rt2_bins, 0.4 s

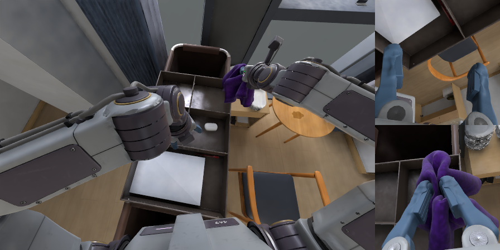R 550 -252 1292, 78 -7 -62, -9 -100 0, 6. L 319 -10 1287, -7 -21 -97, 45 -88 16, 72. Base. Camera 216 -5 1651, 36 -3 -93, -9 -100 0

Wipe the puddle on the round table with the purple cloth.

0 128 128 128 128 128 128 237 128 128 128 128 128 128 0 92 47 146
